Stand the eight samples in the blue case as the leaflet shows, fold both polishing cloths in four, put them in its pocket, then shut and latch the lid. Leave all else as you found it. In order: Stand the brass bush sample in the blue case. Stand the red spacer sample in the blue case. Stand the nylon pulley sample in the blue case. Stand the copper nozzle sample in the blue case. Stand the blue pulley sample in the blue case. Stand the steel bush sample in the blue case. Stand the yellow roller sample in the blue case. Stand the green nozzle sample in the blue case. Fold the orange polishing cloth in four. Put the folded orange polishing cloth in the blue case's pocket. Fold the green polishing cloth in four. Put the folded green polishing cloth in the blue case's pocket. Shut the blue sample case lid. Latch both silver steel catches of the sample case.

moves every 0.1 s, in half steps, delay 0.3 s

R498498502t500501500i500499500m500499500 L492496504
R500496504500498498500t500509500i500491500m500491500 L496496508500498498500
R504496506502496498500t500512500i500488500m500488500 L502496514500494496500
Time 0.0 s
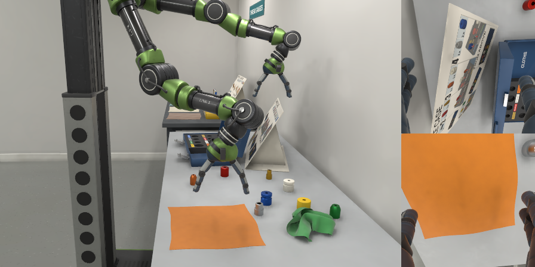C514 R516605499500600500600500499126t500425646i512574647m488574647e464529547 L578552637500600500400500501126t500575645i512426647m488426647e517466659

R510494514502490496500t500511500i500489500m500489500 L514492528500488494500
R520492522504482494500t500510499i500490499m500490499 L528488544502480490500
R528490530506474490500t500511500i500489500m500489500 L542486562504472486500e502528538
R534486538508468488500t500511500i500489500m500489500 L552482578504466482500e500540546
R536484542510464486500t500512500i500488500m500488500 L556478588504462480500e498546552
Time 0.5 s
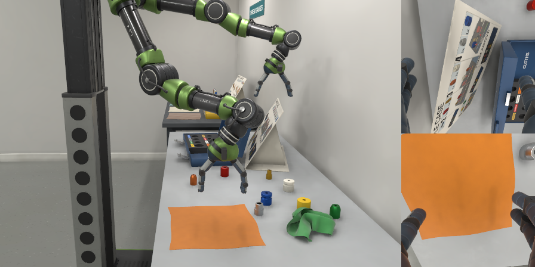C514 R518604500502600501600498504104t500439646i512560647m488560647e464529548 L581551640503600501400503495126t500575645i512426647m488426647e517467661

R538484544510462486500t500511500i500489500m500489500 L555476594504460480500
R536484544510460486500t500511500i500489500m500489500 L549474598504458480500
R534482546510460488500t500502500i500499500m500499500 L545472600504458480500
R532482546508460488500t500510499i500492499m500492499 L541472602502456482500
R530480546508462488500t500504500i500496500m500496500 L535472606502456482500
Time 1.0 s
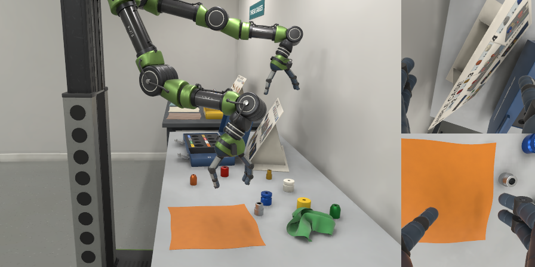C514 R526602508509599509596489527070t500456646i512543647m488543647e464530552 L593548656514599506406515470126t500575645i512426647m488426647e517474671

R528480546508460488500t500505500i500495500m500495500 L531470608502456482500
R526480548506460490500t500510498i500493499m500493499 L525470608502456482500
R524480548506460490500t500522495i500484497m500484497 L521468608502456484500
R522480546506460490500t500499500i500499500m500499500 L515470610500456484500
R520478546506460490500i500504501m500504501 L509470612500456486500
